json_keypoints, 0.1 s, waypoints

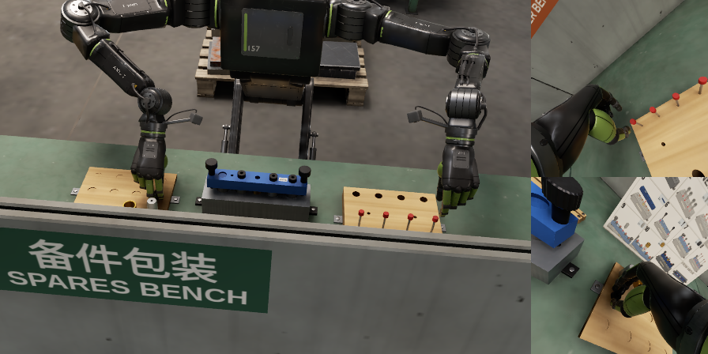R 504 -239 827, 0 -1 -100, 100 1 0, 13, tips 15 32 125, 24 60 126, 6 60 126, -10 40 61, -21 39 55. L 584 422 945, 1 0 -100, -100 -1 -1, 20, tips 15 -22 125, 15 -72 125, 6 -43 75, -10 -40 66, -22 -39 60. Base. Camera 1545 74 1869, -73 -3 -68, -8 100 4
{"right": {"points": [503.9, -238.3, 947.3, 487.8, -239.2, 827.3, 520.6, -238.9, 827.4], "thumb": [15.3, 32.0, 124.6], "index": [23.6, 59.6, 125.8], "middle": [5.9, 60.1, 126.2], "ring": [-9.7, 40.2, 60.9], "little": [-21.2, 39.4, 54.7]}, "left": {"points": [582.8, 421.4, 1064.9, 563.9, 421.6, 944.8, 603.8, 421.8, 945.1], "thumb": [15.3, -22.4, 124.6], "index": [15.4, -71.5, 125.3], "middle": [6.0, -43.2, 74.5], "ring": [-9.7, -40.0, 66.4], "little": [-21.6, -38.8, 59.8]}, "base": [0.0, 0.0, 0.000]}

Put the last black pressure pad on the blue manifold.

{"right": {"points": [503.8, -238.3, 967.3, 494.2, -239.1, 847.3, 514.2, -239.0, 847.4], "thumb": [16.1, 40.8, 122.4], "index": [23.0, 56.3, 124.5], "middle": [5.7, 54.2, 124.1], "ring": [-9.6, 41.2, 57.3], "little": [-21.3, 40.8, 51.6]}, "left": {"points": [583.1, 421.9, 1064.5, 563.7, 422.3, 944.4, 604.1, 422.2, 944.6], "thumb": [15.4, -22.2, 124.6], "index": [14.6, -72.0, 125.5], "middle": [5.9, -43.2, 74.6], "ring": [-9.8, -40.3, 65.6], "little": [-20.8, -39.6, 58.6]}, "base": [-0.1, 0.0, 0.000]}
